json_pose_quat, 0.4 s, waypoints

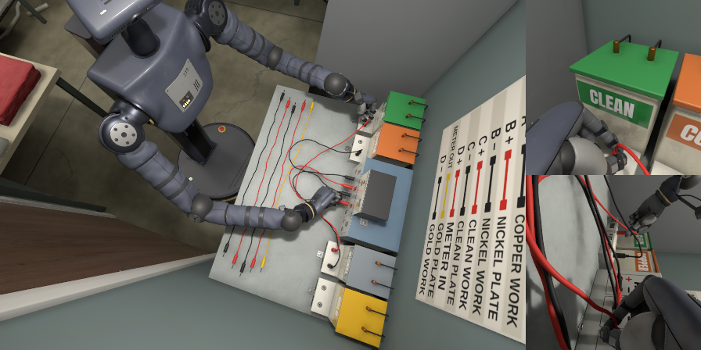R 708 -39 51, 77 27 -57, -19 96 21, 0, tips 18 42 124, 17 50 124, 7 44 67, -10 40 59, -21 40 53. L 674 300 73, 50 -33 -80, -57 -82 -1, 0, tips 18 -41 124, 18 -53 125, 7 -44 67, -10 -40 60, -21 -40 54. Base. Camera 574 -275 975, -17 20 -97, 88 48 -5
{"right": {"position": [0.708, -0.039, 0.051], "rotation": [0.443, -0.037, 0.886, 0.136], "gripper": 0.000, "thumb": [0.018, 0.042, 0.124], "index": [0.017, 0.050, 0.124], "middle": [0.007, 0.044, 0.067], "ring": [-0.010, 0.040, 0.059], "little": [-0.021, 0.040, 0.053]}, "left": {"position": [0.674, 0.300, 0.073], "rotation": [0.087, 0.906, -0.285, 0.302], "gripper": 0.000, "thumb": [0.018, -0.041, 0.124], "index": [0.018, -0.053, 0.125], "middle": [0.007, -0.044, 0.067], "ring": [-0.010, -0.040, 0.060], "little": [-0.021, -0.040, 0.054]}, "base": [0.000, 0.000, 0.000]}

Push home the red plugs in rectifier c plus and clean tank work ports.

{"right": {"position": [0.718, -0.038, 0.059], "rotation": [0.450, -0.033, 0.882, 0.136], "thumb": [0.018, 0.064, 0.115], "index": [0.020, 0.033, 0.115], "middle": [0.007, 0.044, 0.063], "ring": [-0.010, 0.042, 0.057], "little": [-0.021, 0.041, 0.051]}, "left": {"position": [0.672, 0.302, 0.054], "rotation": [0.091, 0.911, -0.282, 0.286], "thumb": [0.017, -0.061, 0.115], "index": [0.020, -0.032, 0.115], "middle": [0.007, -0.044, 0.063], "ring": [-0.010, -0.041, 0.057], "little": [-0.021, -0.041, 0.051]}, "base": [0.000, 0.000, 0.001]}
